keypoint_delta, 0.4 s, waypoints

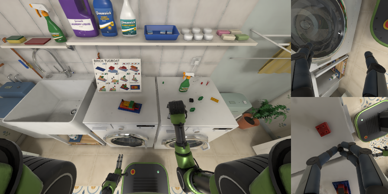R 188 683 359, 0 100 0, -33 0 -94, 4, tips 0 -12 145, 12 12 147, -12 7 146. L -220 1083 96, 0 69 72, 0 72 -69, 126, tips 0 75 145, 12 -74 147, -12 -74 147. Base. Head 0 52. Camera 1595, 0 78 62, 100 0 0

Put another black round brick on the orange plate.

R501497500497501495499501504t500507497i500491496m500497499 L500500500500500500500501501 B500500500
